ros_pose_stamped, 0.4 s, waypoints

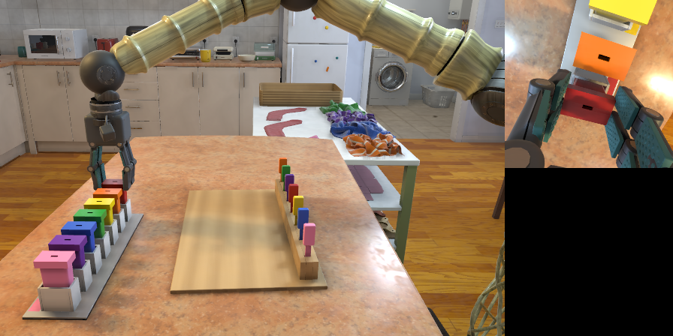R 751 -747 104, -1 -1 -100, 75 -66 0, 50. Base. Camera 1112 126 454, -62 -71 -34, -76 66 1
pose: {position: {x: 0.7511, y: -0.7471, z: 0.1040}, orientation: {x: 0.911, y: 0.412, z: -0.005, w: 0.002}}
gripper: {position: 0.0503}
base: {forward: 0.0000, left: 0.0000, turn_left: 0.000}

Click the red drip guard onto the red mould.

pose: {position: {x: 0.7507, y: -0.7477, z: 0.1032}, orientation: {x: 0.911, y: 0.412, z: -0.005, w: 0.001}}
gripper: {position: 0.0653}
base: {forward: 0.0001, left: 0.0000, turn_left: 0.000}
